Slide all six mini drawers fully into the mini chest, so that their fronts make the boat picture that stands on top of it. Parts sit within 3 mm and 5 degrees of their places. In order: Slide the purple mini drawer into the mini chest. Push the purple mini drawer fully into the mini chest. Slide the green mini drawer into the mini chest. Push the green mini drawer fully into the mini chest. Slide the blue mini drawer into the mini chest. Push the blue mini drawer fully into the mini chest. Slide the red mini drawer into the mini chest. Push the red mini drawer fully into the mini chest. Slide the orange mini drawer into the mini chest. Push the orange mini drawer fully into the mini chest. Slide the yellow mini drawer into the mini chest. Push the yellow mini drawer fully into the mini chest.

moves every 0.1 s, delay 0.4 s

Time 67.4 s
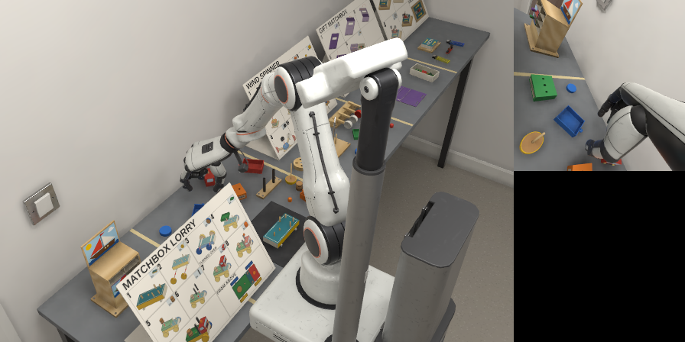C541 R450802570491599513400492497039t521525677i522609678m509562606r486557594l470555585e520664506

R501515499t500504500m500500499r500500499
R501511499t500508499i500494499m500500496r500500496l500500497
R501505500t500502500i500499500m499500500r500501500l500501500
Rt500498500m500500501r500500501l500500501
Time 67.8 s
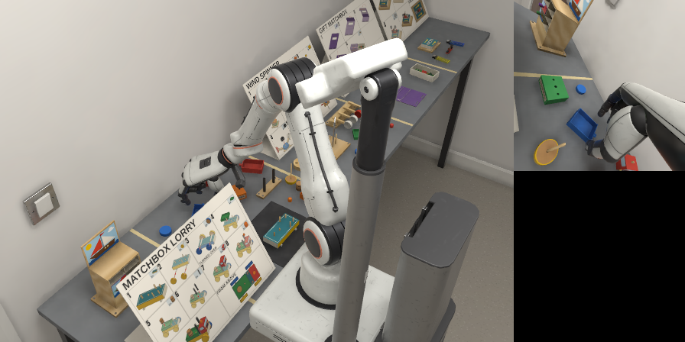C541 R448811564492599513400492498039t521525677i522609678m509562606r486557594l470555585e517666508

hold
Rt500501500i500498500
Rt500505500i500496500
hold
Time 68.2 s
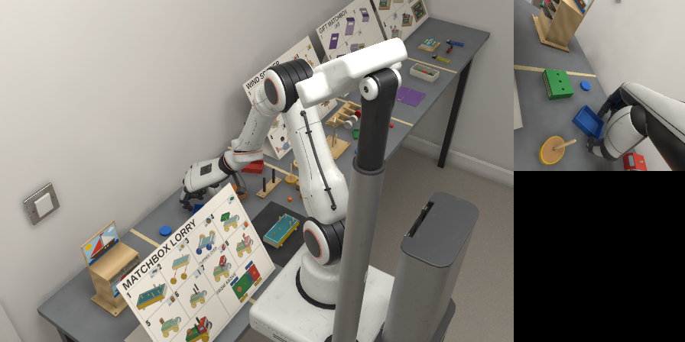C541 R448816564492599513400492498031t522530676i522604677m509562603r486557592l470556583e515669511

Rt500504500i500496500
Rt500503500i500496500
Rt500499500i500501500
Rt500503500i500498500m500500499r500501499l500500499
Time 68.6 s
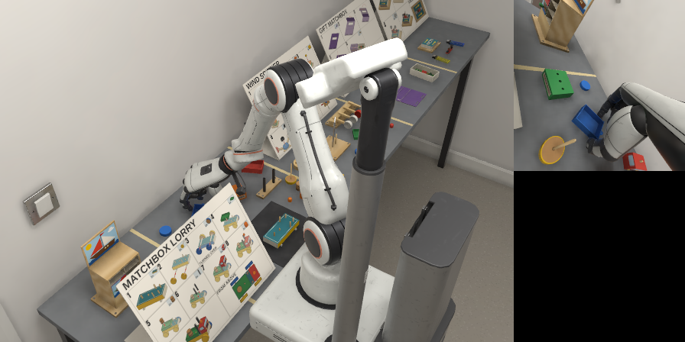C541 R448816564491599513400492498032t522530676i522604678m509562605r486557594l470555585e515669511

Rt500506499i500494499m500499495r500500496l501500496
hold
Rt500507499i500493499m500500495r500500496l501501496
Rm500500495r500500496l501501496
Rr500500496
Rm500500496r499501496l500501497
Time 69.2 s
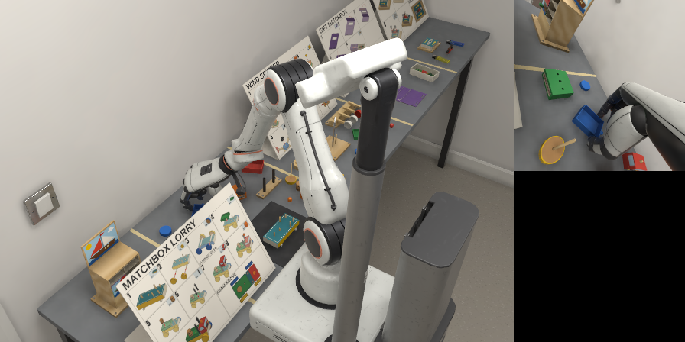C541 R448816564491599513400492498027t522533677i522602678m509562603r486557592l470555584e515669511

R501498499m500500496r499501496l500501497
R505490501501501501500
R510481504501502502500m500501497r500501497l500501497
R515472504501503503500
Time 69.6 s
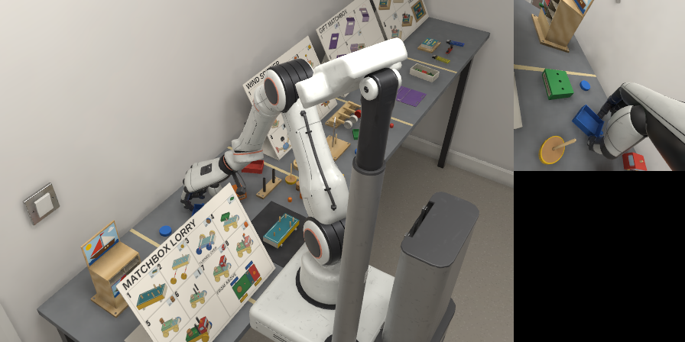C541 R448816564491599513400492498026t521534677i521601678m509561597r487557587l471556578e515669511

R518467502501504503500m500502498r500502498l500501498
R519464498501507502500
R517466493501510501500
R510470489500512499500r499502499
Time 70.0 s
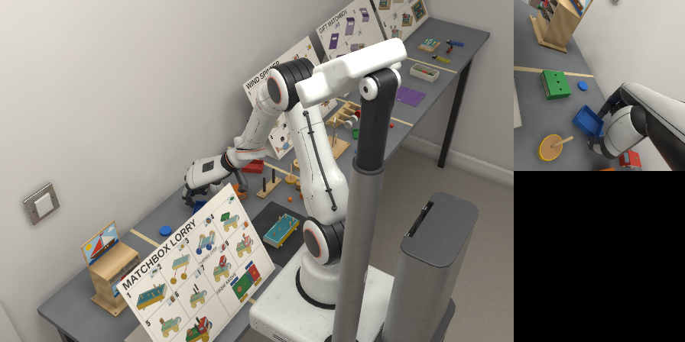C541 R450812565490598515400490499026t521534677i521601678m509562592r486558583l470558575e517667509

R504474486500513498500
R496479485500514498500
R491484484500515497500
R488489484499515497500
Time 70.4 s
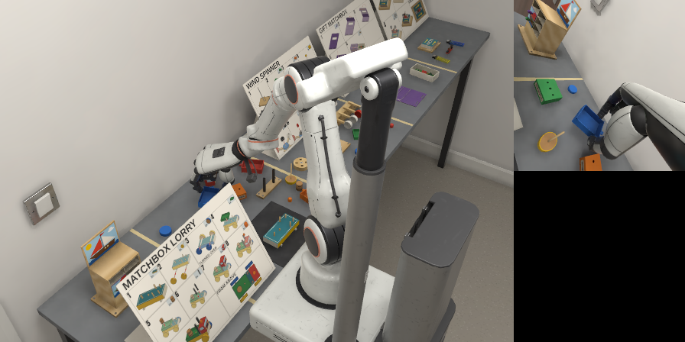C541 R457797565488598518401486510027t521534677i521601678m509564591r486559581l469559573e526659496

R486493485499515497500
R486496485499514497500
R486498484499514497500
R487499484499514496500
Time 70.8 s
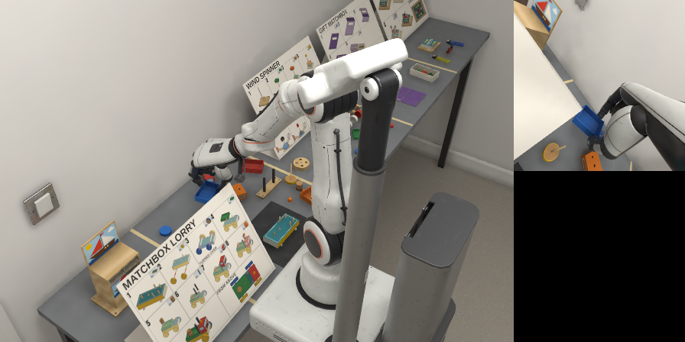C541 R457788559495598520406489531027t521534677i521601678m509564591r485561580l469559573e531654480

R487500483499513496500
R488501482499513496500
R489501481499513496500
R489502480499513496500
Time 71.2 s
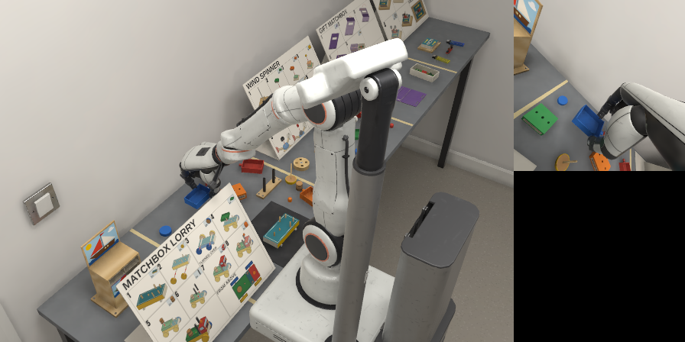C541 R452786552504598518415494552027t521534677i521601678m509564591r485561580l469559573e533653474

R489502479499514496500
R490502477500515496500
R491502475500515495500
R491502474499515495500
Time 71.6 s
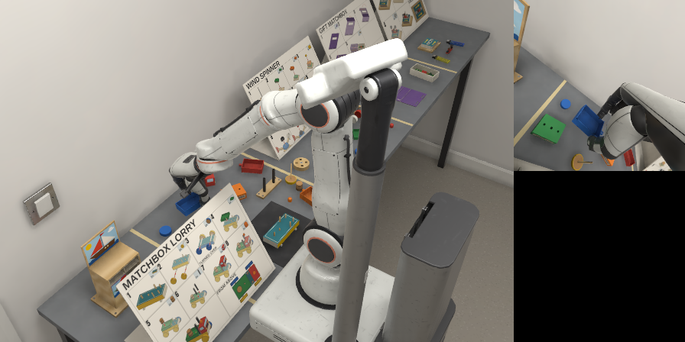C541 R447787544513598515427499569027t521534677i521601678m509564591r485561580l469559573e530654473

R490502473499515495500
R491502471500515495500
R492501471500516495500
R492501469500517495500
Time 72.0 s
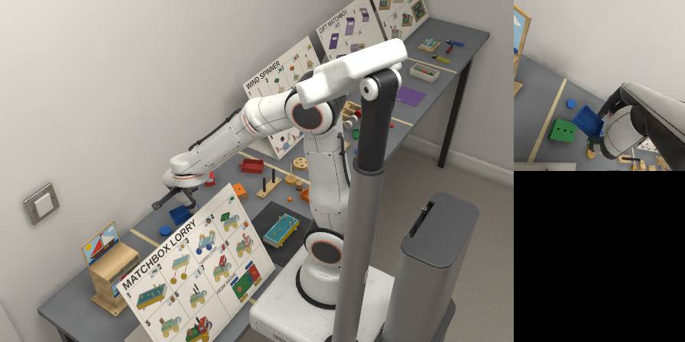C541 R444787534522597511445503583027t521534677i521601678m509564591r485561580l469559573e524654473

R492501467500517495500
R492501466500517495500
R491501466500517495500
R491501466500517495500
